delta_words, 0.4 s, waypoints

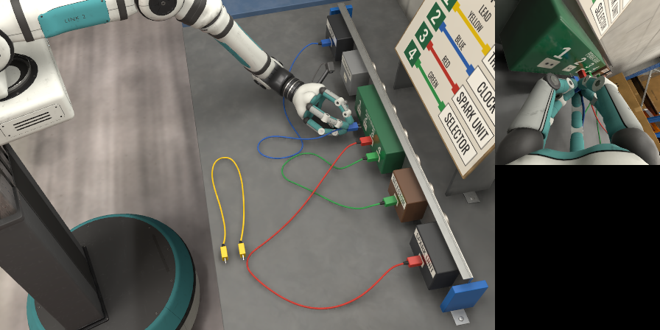R 178 958 834, 75 13 -65, -66 0 -75, 12, tips 0 -13 145, 12 -4 146, 9 11 145, -10 10 145, -12 -4 146. Base. Camera 1016, -6 80 60, 100 7 0

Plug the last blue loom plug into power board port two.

R right 9 tipright 1 close 12t500504498i489503494m494494496r507494495l510503494 B500500500
